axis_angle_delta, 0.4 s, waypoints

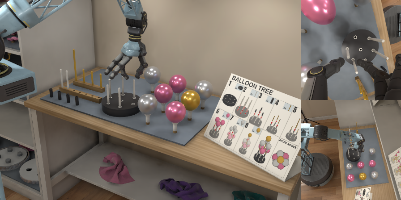R 763 -15 173, -10 3 -99, -94 31 10, 35, tips 0 -31 176, 30 124 157, 0 28 178, -30 124 157. Camera -535 -1323 910, 67 61 -43, 68 -74 0

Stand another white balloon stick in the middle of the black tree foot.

position: -5.3 14.6 3.4; rotation: 0.02 0.00 1.00 15.5; gripper: 3.6; thumb: 0.0 0.0 0.0; index: 0.0 0.0 0.0; middle: 0.0 0.0 0.0
